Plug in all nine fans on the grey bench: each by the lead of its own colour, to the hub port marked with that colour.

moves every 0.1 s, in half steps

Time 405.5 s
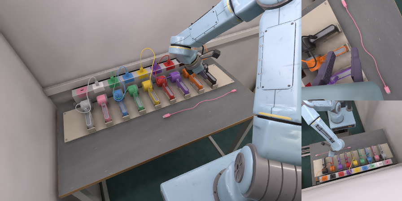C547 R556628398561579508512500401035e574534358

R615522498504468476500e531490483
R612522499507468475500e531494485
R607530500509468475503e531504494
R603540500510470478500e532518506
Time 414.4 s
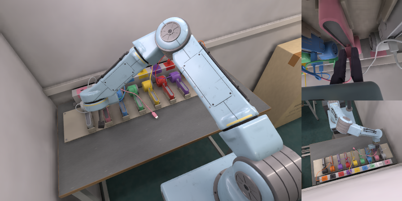C547 R434645379479580555407500463011e513564366

R502498501
R502496501
R500496500
hold
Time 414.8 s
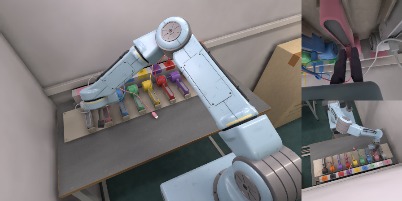C547 R434645379479582554407500463011e514563367

hold
hold
R500502500
R500504500500500500510
hold
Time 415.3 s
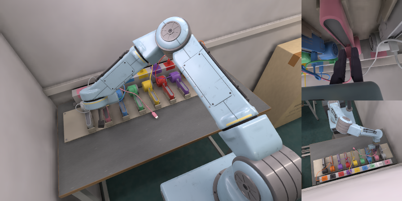C547 R434645379479582554407500463014e514563367

hold
hold
R500500500
R501490494
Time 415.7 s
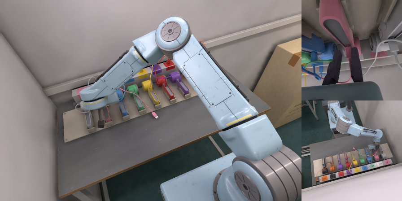C547 R434645379479582554407501464021e514563367

R501474487498500499500
R512450479493498497500e521468496
R528434475484496493500e542456499
R560436479474494489500e569454507
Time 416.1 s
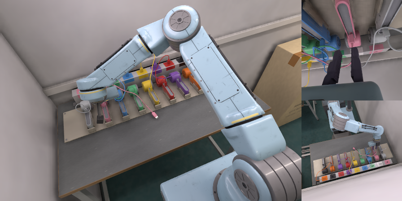C547 R437635375481586548407501462021e518556366

R582450484467492485500e588464515
R595462488462490483500e595476518
R599476489462488483503e593486517
R601492490462488481500e586498519
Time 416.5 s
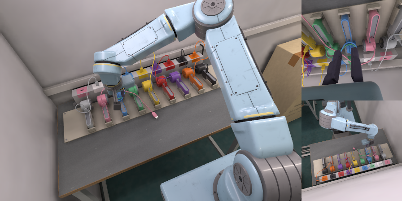C547 R459626372491598520411501454023e538550369

R603508491461490480500e577510519
R596526490463490479500e565522520
R595542492465488480500e556532521
R585558492469490482500e545540522
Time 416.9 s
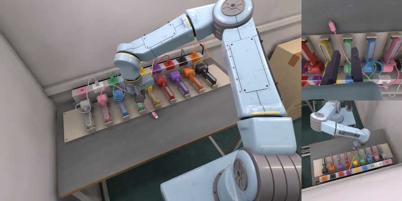C547 R478631370503600496415500448024e553554373

R573570493472492483500e531548525
R551576494482494487500e515552524
R532574497489496491500
R513558499
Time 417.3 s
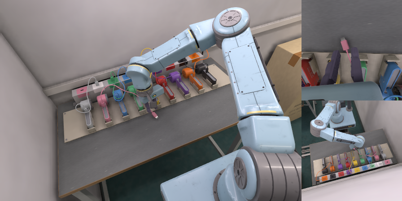C547 R490649368514597481417500444024e557565378

R504536502498500499500
R502516501
hold
hold
hold
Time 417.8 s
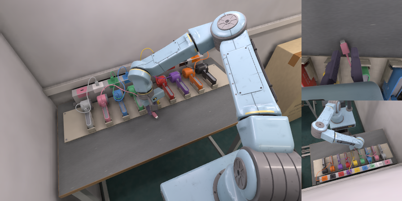C547 R490652369514597480417500444024e557568379

R498498504495494496500
R497496507489488491503
R495500511485482489500
R497504512483480488500
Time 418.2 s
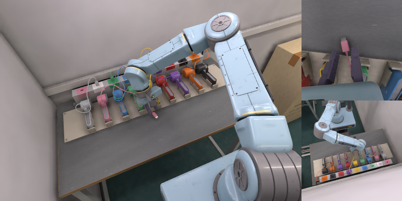C547 R490652370522594474423500436027e552568379

R502514505491488491500
R505522498497496497500
R507524494
R504520495e504518506
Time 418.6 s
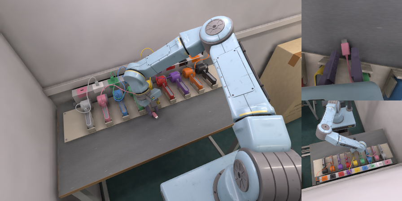C547 R491656370526592472426500433027e549571380

R504514495
R503510497
R501506498
hold
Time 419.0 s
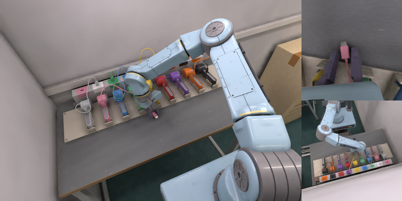C547 R491658370526592472426500433027e550573380

hold
R500500500500500500473
hold
hold
hold
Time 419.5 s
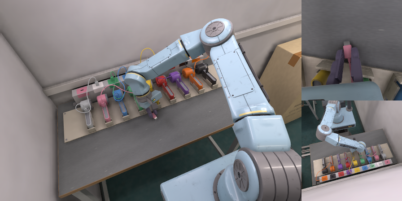C547 R491658370526592472426500433015e550573380

hold
hold
hold
hold
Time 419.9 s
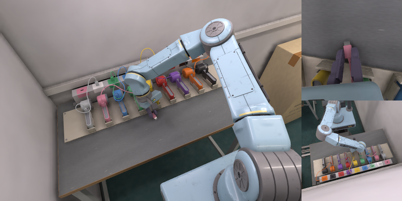C547 R491658370526592472426500433015e550573380

R500488500
R498474499
R488454497504500502500
R474438495506502505500e498462486
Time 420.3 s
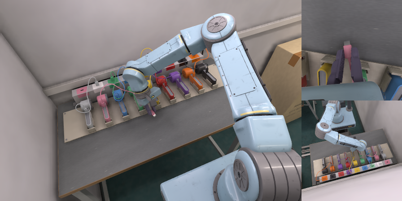C547 R489650369525593474426501433015e550569379

R450434489511504509500e487464485
R430440486516506514500e472466483
R413444483519508517500e460468482
R406448480520510518500e454472481
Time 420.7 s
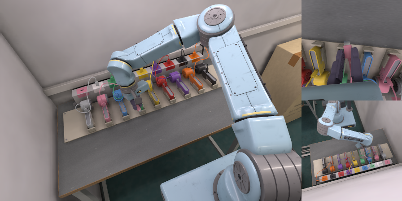C547 R473637366513598485422501437015e544561375

R403450481522510519500e446472478
R402450480522508519500e442472474
R397446480524510520500e436470467
R394448483527510518500e431472463
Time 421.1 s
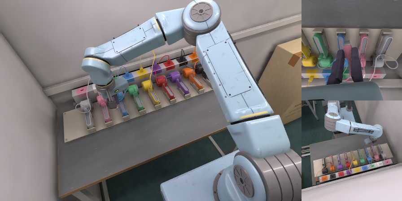C547 R451626362499600502418501443015e531554369

R393456499529510519500e429480462
R394466521530512520500e430490465
R402482548532512521500e438502472
R412496570533512519500e444514479
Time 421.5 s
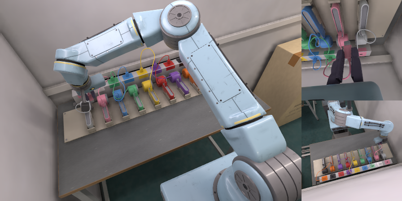C547 R428619368486595526413500451015e516552362

R424508587531512518500e449526486
R433516591530510516500e456534491
R438518591530510516500e455540493
R439518589529510513500e451546491
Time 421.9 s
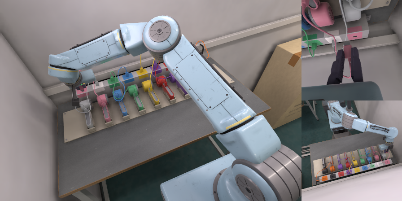C547 R413622387478585548409500458015e505559359

R446522583527508512500e452548490
R451528577526508511500e454556490
R464540556518506508500
R479552537512504503500
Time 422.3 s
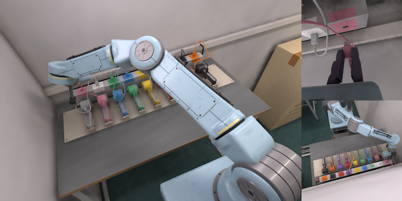C547 R403629401475575561407500462015e495571357

R494542519506502501500
R499528506
R502514501
R502506501502500501500
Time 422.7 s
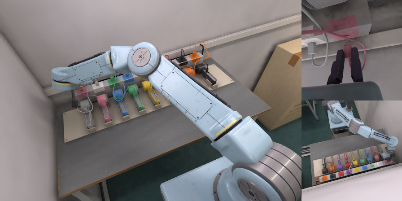C547 R402634403475573563407500463015e493575357

hold
R502500501500500500500
hold
hold
R499506502498500499500
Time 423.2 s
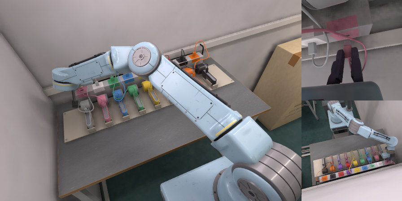C547 R403634403475573563407500463015e493575357

R498510504496500498500
R499512502
R502510501
R500510500
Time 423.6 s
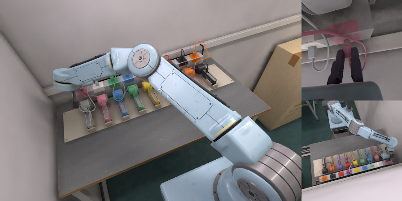C547 R403636403476574562407500463015e492577357

R500512500
R500516500
R500524500
R499528502496500498500
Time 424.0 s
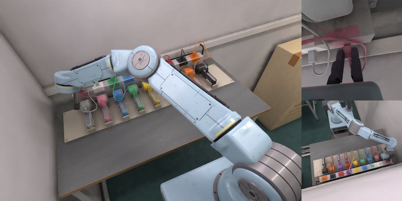C547 R403639403475574563407500463015e492578357

R501530503493500497500
R502526501500500500500
R502524501505500502500
R502512501500500500500
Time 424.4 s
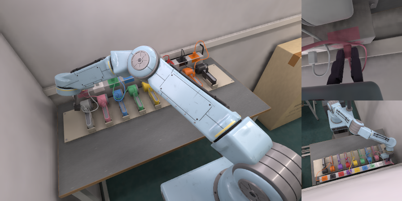C547 R403639403475572565407501463015e492578357

R501498503493500497500
R501496503
hold
hold
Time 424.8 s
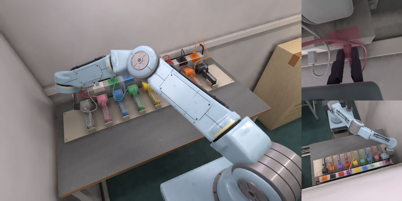C547 R402639403476575562407501463015e492578357

R502496501500500500510
hold
hold
hold
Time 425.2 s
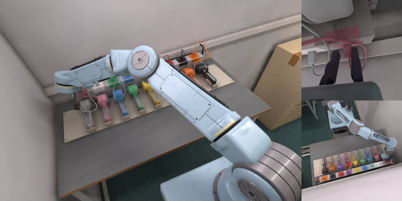C547 R402639403475575562407501462025e492578357

R501490498
R501480492498502499500
R503460484495502498500e505480498
R503440477489500495500
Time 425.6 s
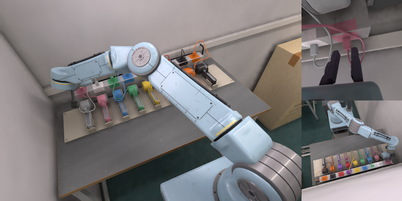C547 R403632400477577560407501463025e492575357

R508424477485500493500
R511414476484500493500
R515408472479498493500
R524402465474500490500
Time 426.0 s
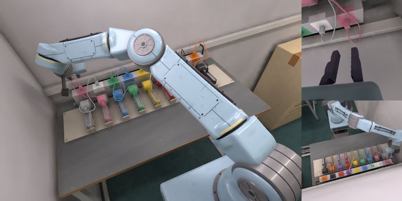C547 R406613395481586548407500463025e494564354

R543410462469500486506e520452489
R563428458463500484500e534456502
R580446459457500483509
R587460458455500482500
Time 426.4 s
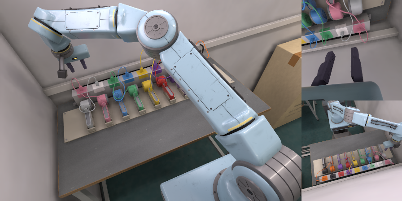C547 R420598385492597521407500463036e502553353

R586470459458500481505
R588470460458500481500
R580474463461500485500
R562480473468500488500
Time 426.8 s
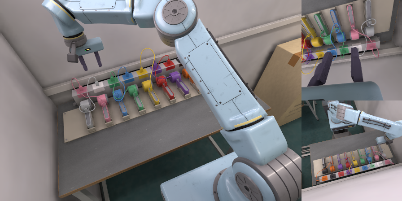C547 R436592377502600495407500463041e512547356

R538490484480500491500e520498509
R516498494e508504508
R504502500499500497503
hold
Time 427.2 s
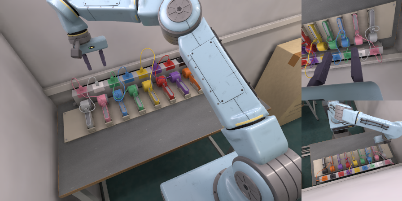C547 R441590375506599486407500463042e515546357

hold
hold
hold
hold
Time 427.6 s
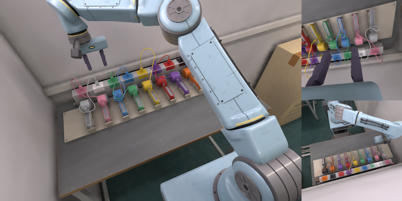C547 R441591375506599486407501463044e515546357

hold
hold
hold
hold
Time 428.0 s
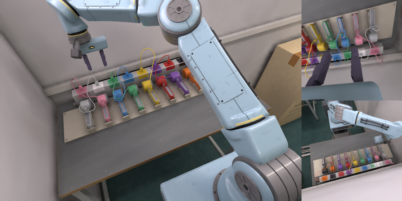C547 R441591375506599486407501463044e515546357

done
